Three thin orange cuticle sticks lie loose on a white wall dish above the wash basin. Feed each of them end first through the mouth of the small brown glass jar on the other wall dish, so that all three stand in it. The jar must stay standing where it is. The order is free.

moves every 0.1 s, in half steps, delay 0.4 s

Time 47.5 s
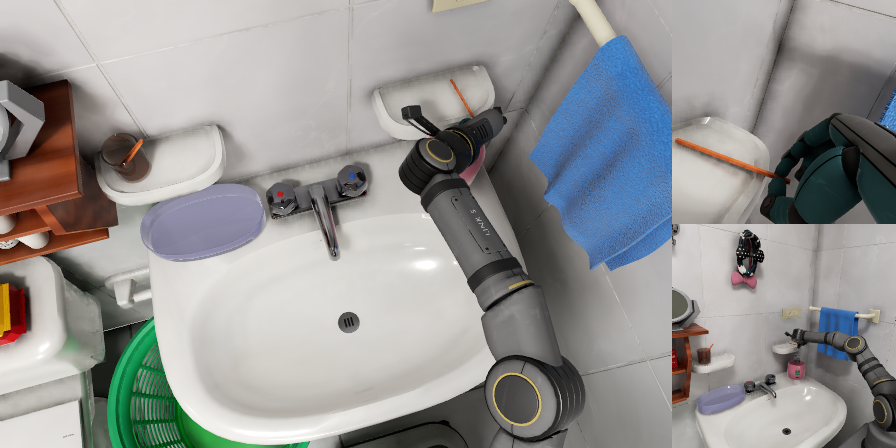C568 R562691370510582556591469529000t515530591i516544592m505537562e560658260

R500482497m500500497
R499468490
R499454483t501503499
R497446471m500500498
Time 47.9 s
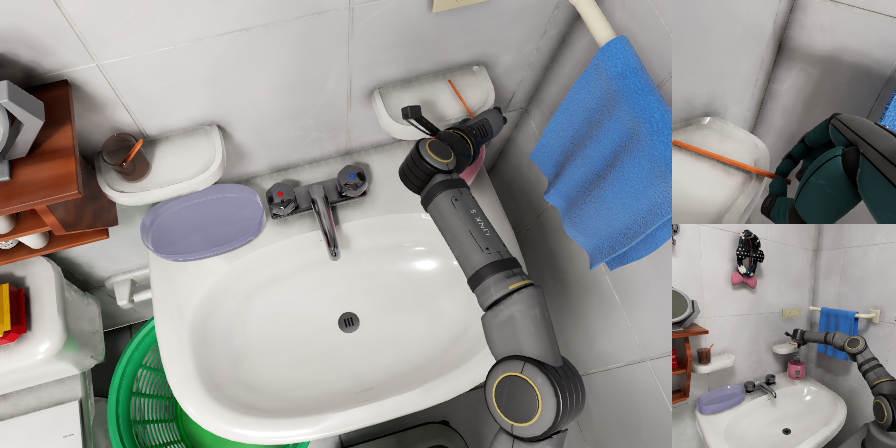C568 R562691370510582556591469529000t514530590i516543592m505537559e560658260

R495446463e517460470
R493454464e517466473
R495470475
hold
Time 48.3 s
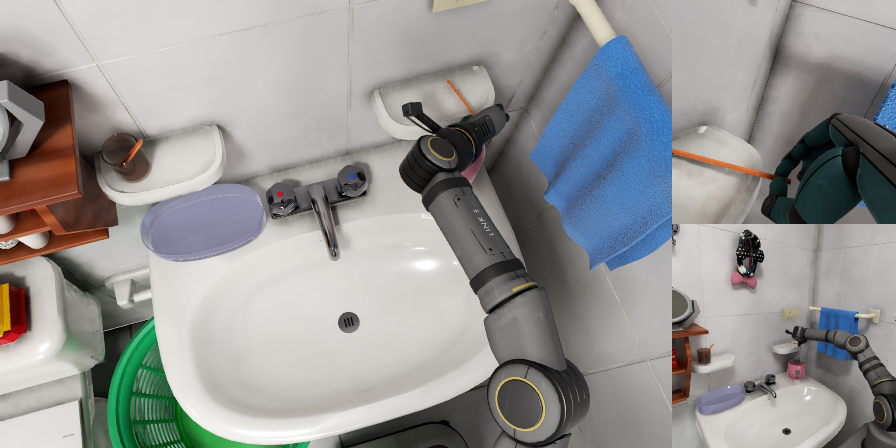C568 R562685368510582556590469529000t514530590i516543592m505537557e560655258

R499496496
hold
hold
hold
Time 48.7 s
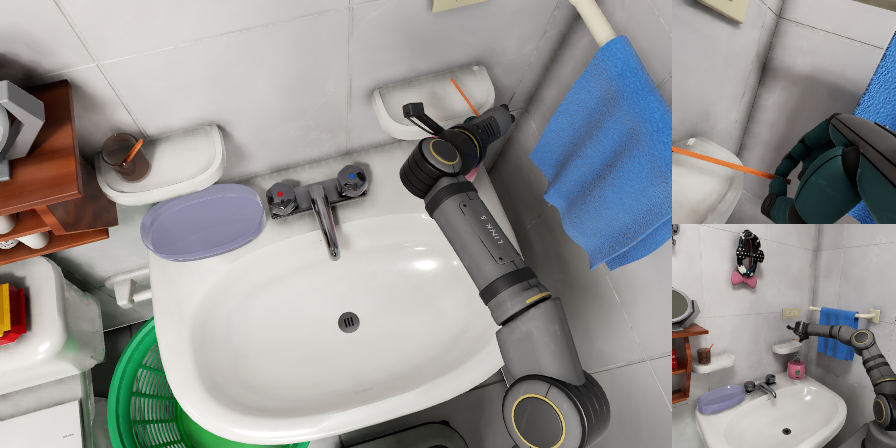C568 R561680364510582556591469529000t515530590i516543592m505537556e562651255

R484488484504488492500
R469478469507478481500
R448466450510466468500
R433464439511460460500
R414462441512454456500
R396462451513452453500e481448443
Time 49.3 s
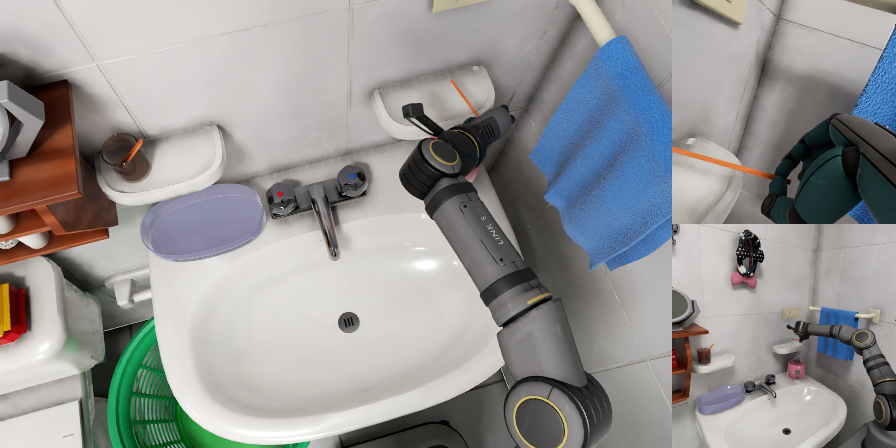C568 R560679363510582556590468530000t515530590i516543592m505537556e563650254

R378460464514450452500e475464461
R366458474514450452500e472476476
R357458479514450452500
R357456482516450453500
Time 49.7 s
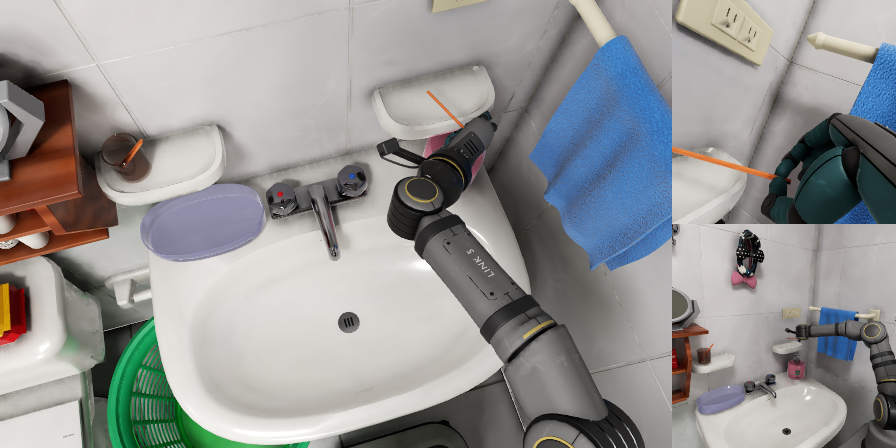C568 R549673354514575565572448545000t515530590i516543592m505537556e562637242

R355458483516450453500
R355456483516450453500
R355456483516450453500
R355456483516450453500
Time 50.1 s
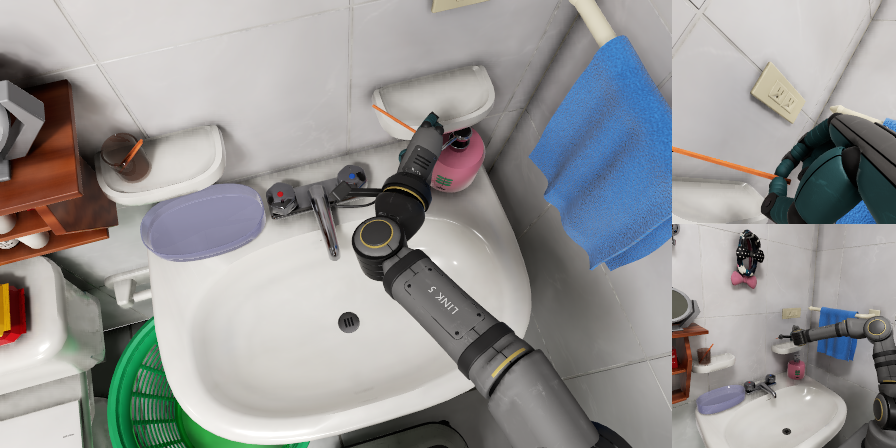C568 R529666350514566574542429556000t515530590i516543592m505537556e558634238

R357456484516450453500
R357456484517450452500e479508515
R358456483517450452500e477512519
R359456485517450452500
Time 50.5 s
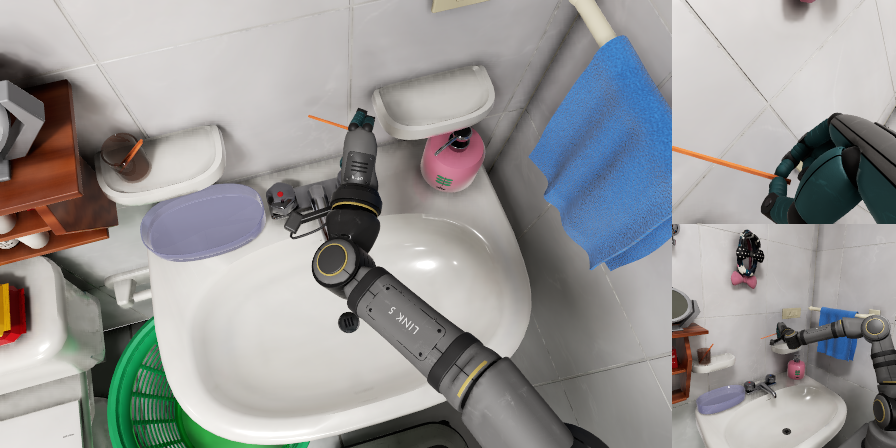C568 R506659348508557582507418556000t515530590i516543592m505537556e553633238

R359456485514450452500
R358456486514450452500
R359458487514450452500
R362462491516450453500
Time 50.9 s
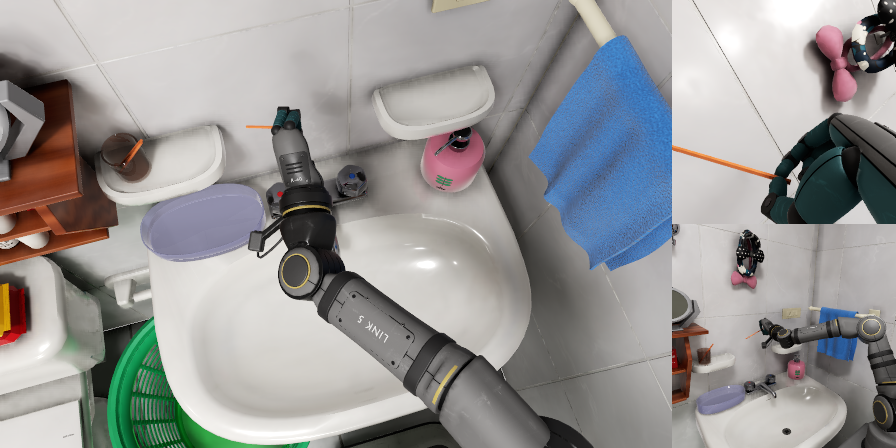C568 R483652346500549587471416546000t515530590i516543592m505537556e549634241

R372482503516450453500
R384504517515452456500
R402522527513458460500
R421530527511464467500
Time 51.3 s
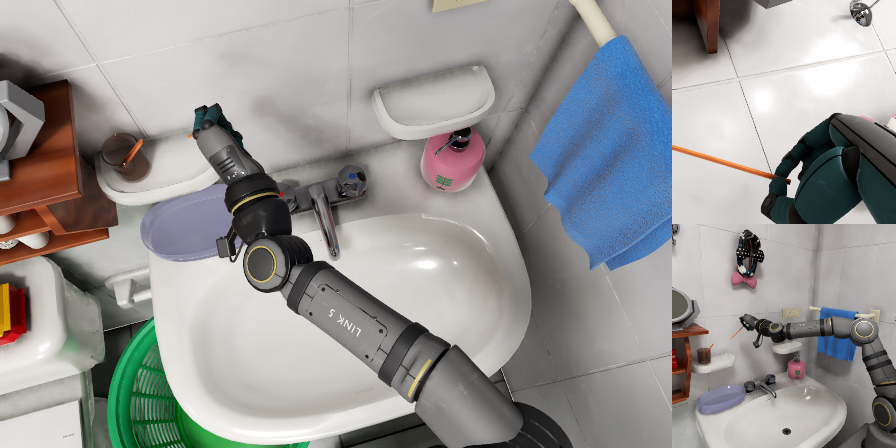C568 R464646344490544589443424531000t515530590i516543592m505537556e544636243

R447522518508474478500
hold
hold
hold
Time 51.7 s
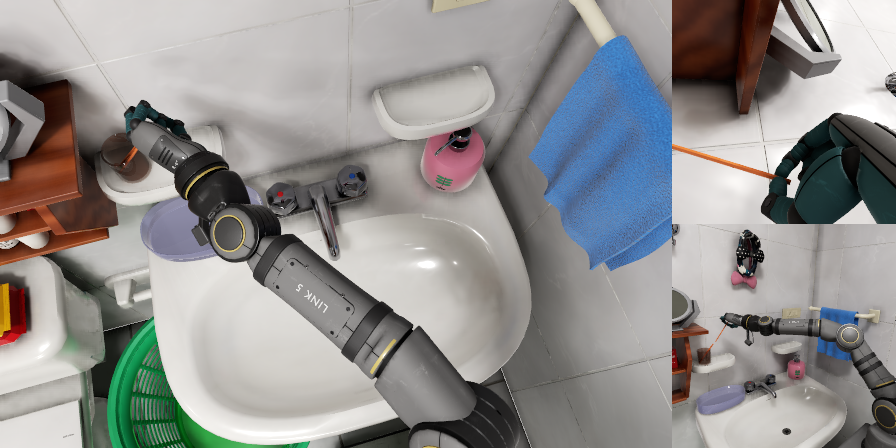C568 R443645346477541588420441506000t515530590i516543592m505537556e531645250

hold
hold
hold
hold
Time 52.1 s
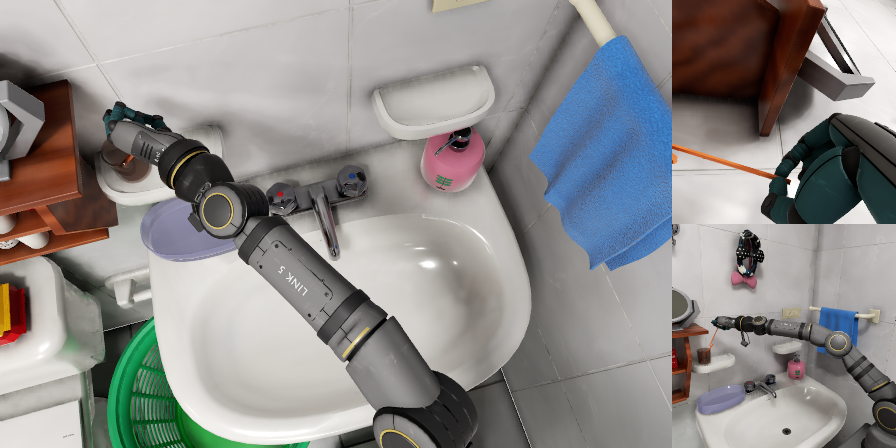C568 R437648347472541587415447498000t515530590i516543592m505537556e527649251

hold
R504498502
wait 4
R491520492500502503500
R480540483501504507500e525524526
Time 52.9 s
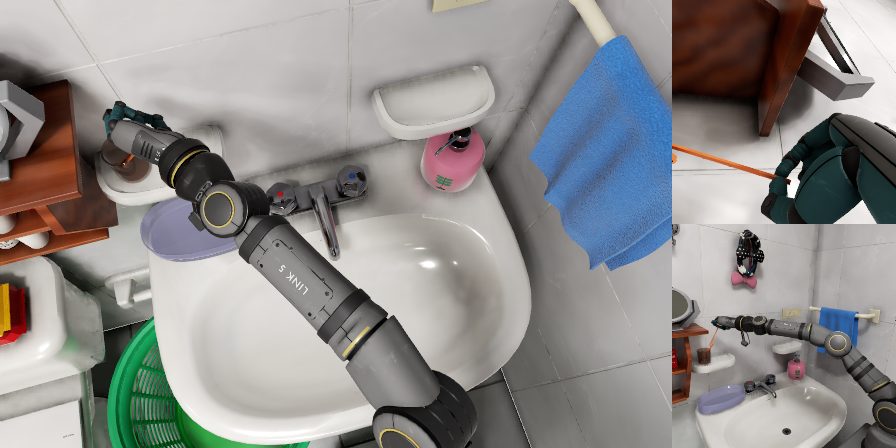C568 R438648348472541587415447498000t515530590i516543592m505537556e527649252

R472560482501506510500e530546542
R471566488502506512500e525562549
R473566496502506509500
R472564500502504509500
R474556503e491562526
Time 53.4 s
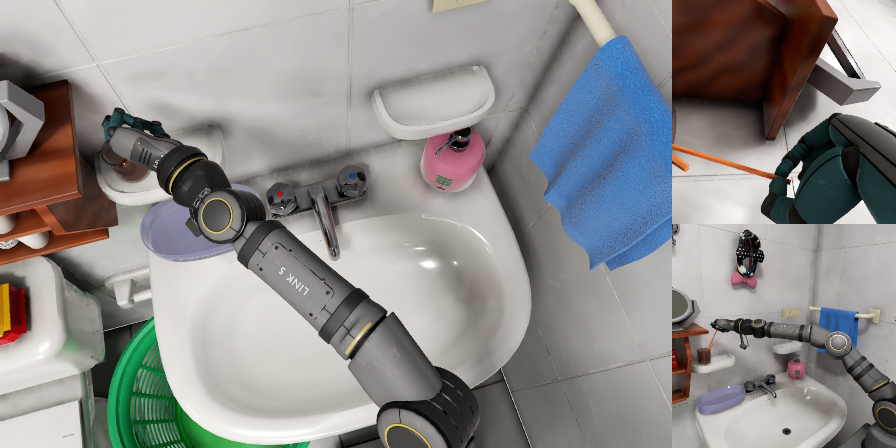C568 R435653346472540587417445499000t515530590i516543592m505537556e530652254

R478544502e490556522
R487528503e493540514
R496514501500500500500e496522508
hold
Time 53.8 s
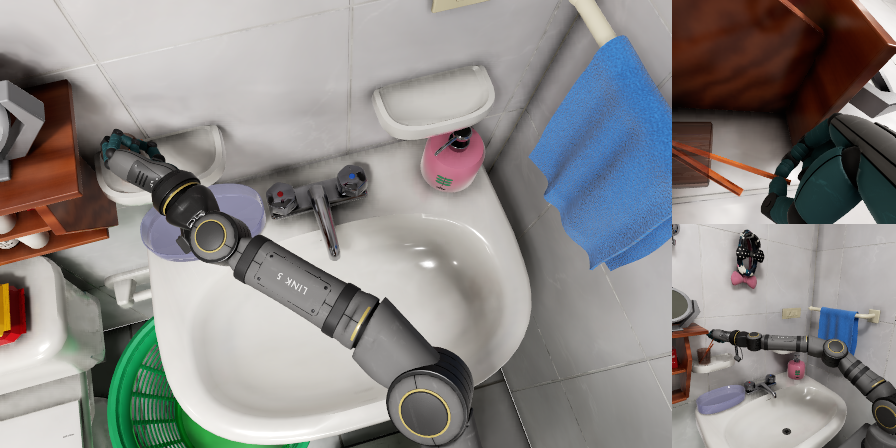C568 R430663345473538588419441500000t515530590i516543592m505537556e530661260

hold
hold
hold
Ri500498499
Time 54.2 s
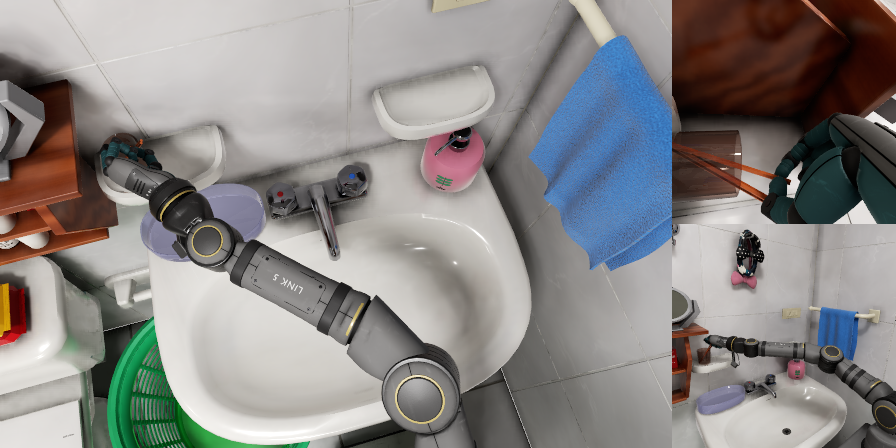C568 R428667346473538588420441501000t515530590i516543592m505537556e529666262

Rt500501500i500499500
Rt500499500i500501500
Rt500498500i500501500
R500498500t500498500i500502500
Rt500497500i499503500
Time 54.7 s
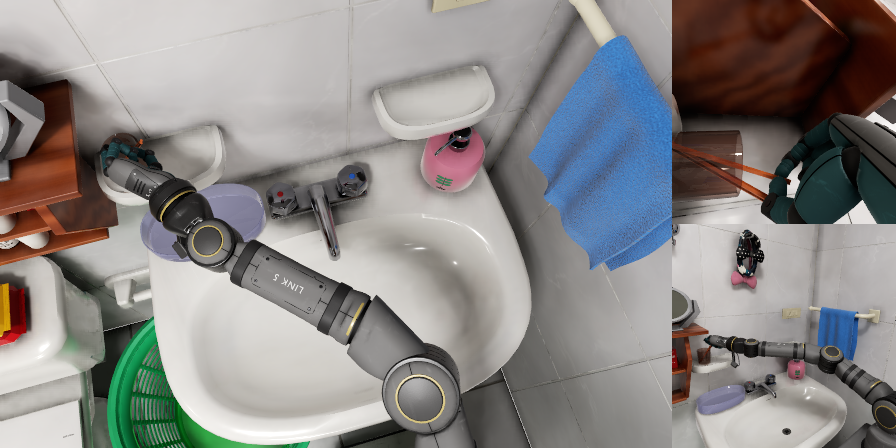C568 R429667346473538588420441501000t515530590i516543592m505537556e530666262

Rt500495500i499507500m500500501
Rt499490500i498513499m500500504
R503498500t499486501i498517500
Rt498489501i498515500m500500505
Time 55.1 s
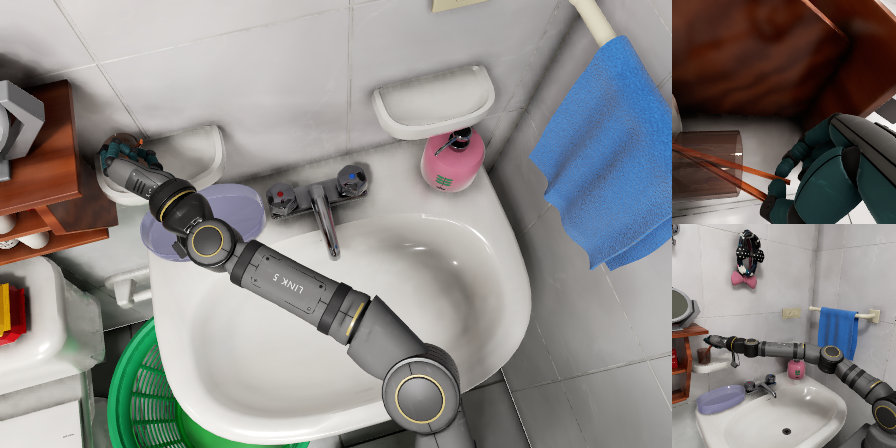C568 R428667346473538588420441500001t514528590i516545592m505537556e529666262

Rt499493500i499509500
Rt500498499
Rm500500501
hold
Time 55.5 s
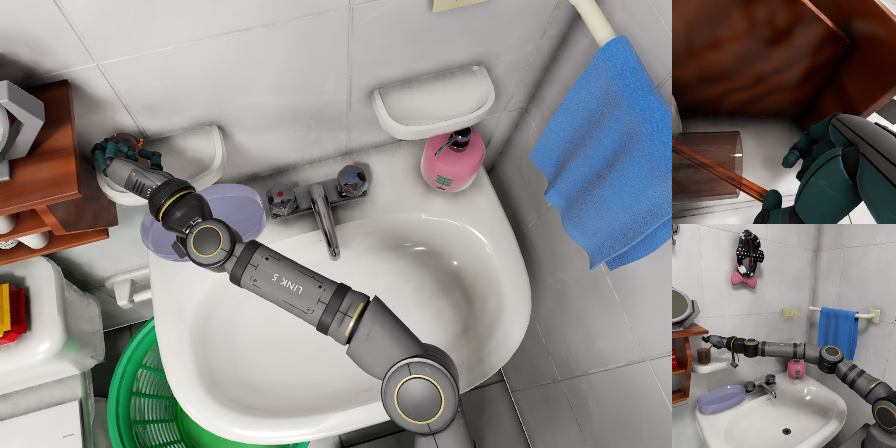C568 R428667346473538588420441500019t514517591i514560592m505537559e529666262

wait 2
R503496500
R510488497
R518476490
R531462482
R540452469
R553448448
